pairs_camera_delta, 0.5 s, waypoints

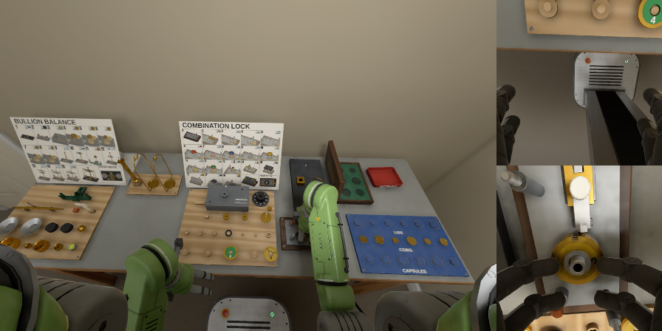R 201 241 766, 0 61 79, -10 79 -61, 32, tips 19 -25 131, 18 23 131, -18 22 131, -18 -22 130. L -183 343 589, 0 61 79, 100 2 -1, 126, tips 18 74 147, 18 -74 147, -18 -74 147, -18 74 147. Base. Camera 797, 0 -61 -79

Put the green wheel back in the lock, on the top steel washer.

R: position x=+0 y=-5 z=-8 grip=+6 thumb thumb_x=+0 thumb_y=-2 thumb_z=+0 index index_x=+0 index_y=+5 index_z=+0 middle middle_x=+0 middle_y=+6 middle_z=+0 ring ring_x=+0 ring_y=-6 ring_z=+0 | L: position x=+0 y=+0 z=+0 | base forward=+0 left=+0 turn_left=+0.0
